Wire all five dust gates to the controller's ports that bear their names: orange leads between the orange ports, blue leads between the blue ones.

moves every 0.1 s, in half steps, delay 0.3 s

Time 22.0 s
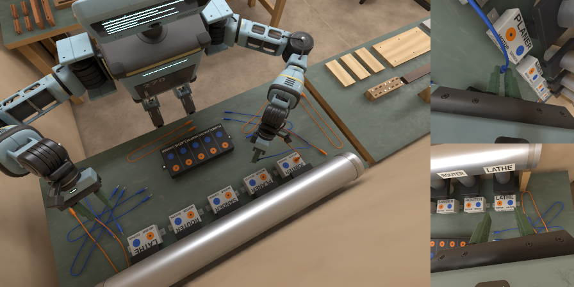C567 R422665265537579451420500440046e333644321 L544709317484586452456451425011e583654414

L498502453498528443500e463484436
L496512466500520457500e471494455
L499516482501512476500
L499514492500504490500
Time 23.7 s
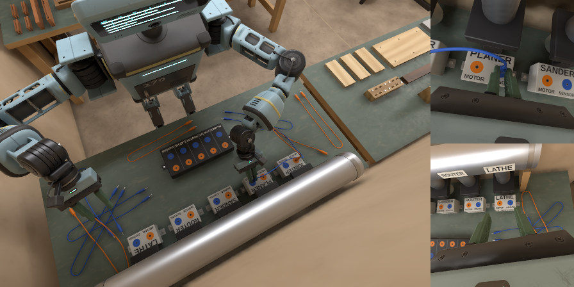C567 R422665265537579451420500440046e333644321 L542716299528578444411500455011e571653390

hold
hold
L499518502
L499526502
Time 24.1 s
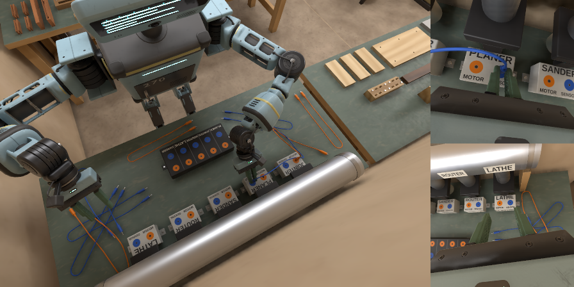C567 R422665265537579451420500440046e333644321 L542716299528578444411500455011e571653390

L499530502
L499534502e496508495
hold
L500520503
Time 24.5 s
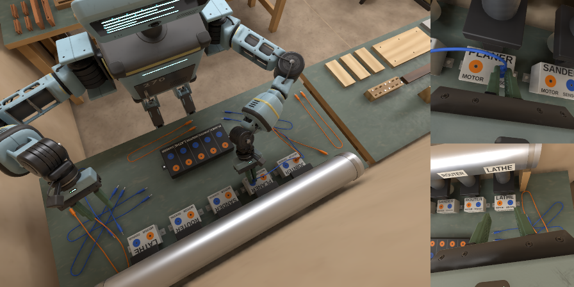C567 R422665265537579451420500440046e333644321 L542718299528577443411500455011e571654390

L500508503
L499498502
L499496502
hold
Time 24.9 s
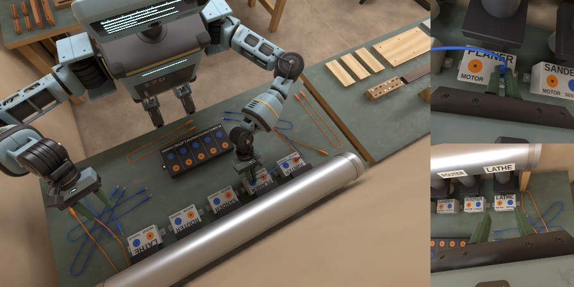C567 R422665265537579451420500440046e333644321 L542719299528577443411499455011e571654390

hold
hold
L499498502501500498515
L499500502501500498516
hold
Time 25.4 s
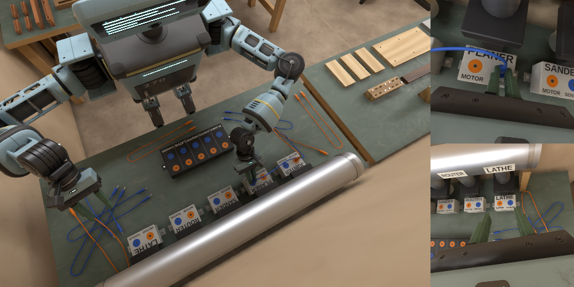C567 R422665265537579451420500440046e333644321 L542719299528578444411500455011e571654390

L502500501
L499494504
L495484509
L492464517
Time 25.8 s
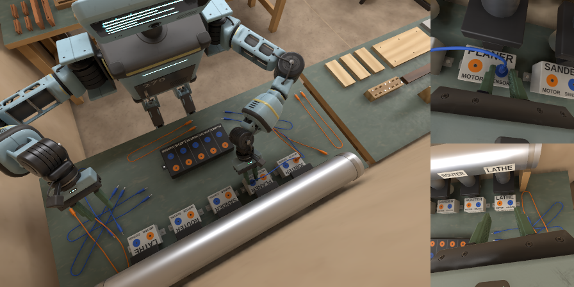C567 R422665265537579451420500440046e333644321 L542719299528578444411500455027e571654389

L490444523500500503503
L493430525500496510500e516460525
L496428528501490518505
L499446540502480537500
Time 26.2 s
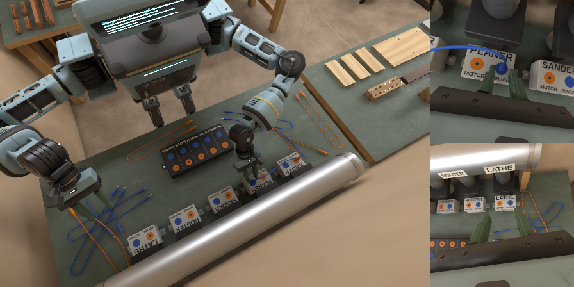C567 R422665265537579451420500440046e333644321 L541715301528578445411500455027e572652391

L503474555506472555506
L507502569509464567500
L507520576513458575504e536524588
L506528580520454576500
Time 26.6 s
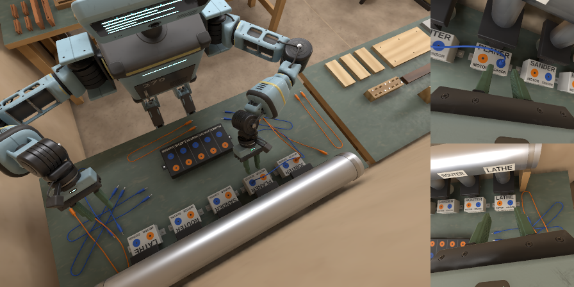C567 R422665265537579451420500440046e333644321 L540701308520582447415487448035e576645398

L506528580524454574500
L505530582529454573500
L506528583533456571500
L508530585540458569500
